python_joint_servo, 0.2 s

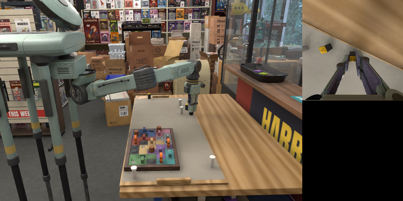R joints 31 106 -94 81 -73 89 24, 799 105 52, 0 0 -100, 44 -90 0, 17. Torso joints 619. Base. Camera 565 -1132 550, 0 94 -34, 100 -1 -2
arm.servo_j([0.541, 1.858, -1.641, 1.422, -1.276, 1.547, 0.414])
arm.gripper.move(0.017)
torso.move(0.619)
base.move(0.000, 0.000, 0.000)

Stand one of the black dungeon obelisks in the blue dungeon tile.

arm.servo_j([0.548, 1.876, -1.626, 1.422, -1.260, 1.564, 0.415])
arm.gripper.move(0.008)
